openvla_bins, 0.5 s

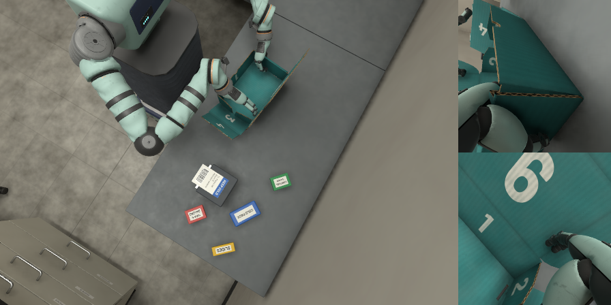R 37 -181 1025, 3 18 98, 84 53 -12, 81, tips 13 -31 89, 18 110 90, 4 111 90. L 151 -358 1139, 43 35 83, 43 -89 15, 5, tips 11 -32 103, 17 -48 103, 4 -51 104. Base. Camera 1888, 0 -16 -99

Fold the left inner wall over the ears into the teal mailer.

128 128 128 128 128 128 255 128 128 128 128 128 128 128 128 128 128 129 134 126 134 128 0 129 131 130 128 127 128 128 126 129 128 128 128
